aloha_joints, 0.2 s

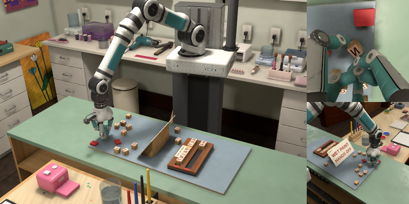R joints 27 52 88 0 40 131, 590 -267 37, 0 0 -100, -92 -38 0, 29, tips 0 -36 146, -14 4 119, 9 13 147, -9 13 148, 20 7 91. Torso joints 723. Base. Camera 1795 496 927, -82 -34 -46, -37 93 -4
[0.467, 0.914, 1.532, -0.001, 0.698, 2.284, 0.19, 0.000, -0.036, 0.146, -0.014, 0.004, 0.119, 0.009, 0.013, 0.147, -0.009, 0.013, 0.148, 0.020, 0.007, 0.091, 0.723, 0.000, 0.000, 0.000]

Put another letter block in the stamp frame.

[0.466, 0.913, 1.532, -0.001, 0.699, 2.285, 0.16, 0.000, -0.034, 0.148, -0.017, 0.005, 0.115, 0.007, 0.011, 0.147, -0.007, 0.011, 0.148, 0.020, 0.007, 0.093, 0.723, 0.000, 0.000, 0.000]
